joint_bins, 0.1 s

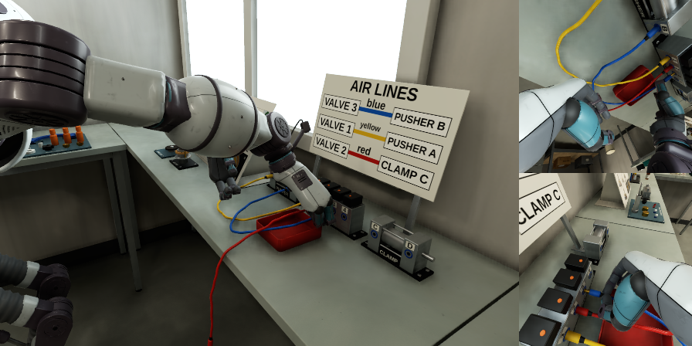R joints -9 115 25 96 -106 60 -47, 778 -614 900, 41 22 -88, -1 -97 -25, 0, tips 25 46 133, 28 64 136, 9 56 79. L joints 120 1 -90 87 106 -38 155, 612 -477 990, -19 -98 3, 1 2 100, 25, tips 21 -35 153, 30 -81 155, 6 -81 155. Torso joints 327. Camera 279 -1184 1320, 47 80 -37, 86 -50 0

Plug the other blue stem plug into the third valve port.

128 128 128 128 128 128 128 0 128 128 128 128 128 128 128 128 128 128 128 128 128 128 128 128 54 128 128 128 128 128 128 128 128 128 128
